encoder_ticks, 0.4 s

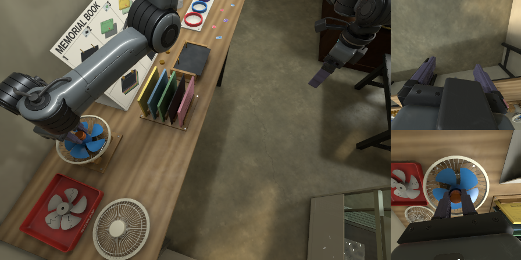R joints -3 16 90 75 76 -93 164, -55 -670 957, 0 0 -100, -49 87 0, 27. L joints 8 -7 -37 93 -2 -103 40, 391 -35 1019, 0 0 -100, 0 -100 0, 94. Torso joints 663. Base. Camera 350 -611 1490, -26 32 -91, 76 65 1
2011,2226,3072,2905,2918,985,3913,27,2135,1973,1622,3105,2022,876,2505,94,663,0,0,2048

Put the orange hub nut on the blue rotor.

2011,2226,3073,2905,2918,985,3913,37,2135,1973,1622,3105,2022,876,2505,94,663,0,0,2048
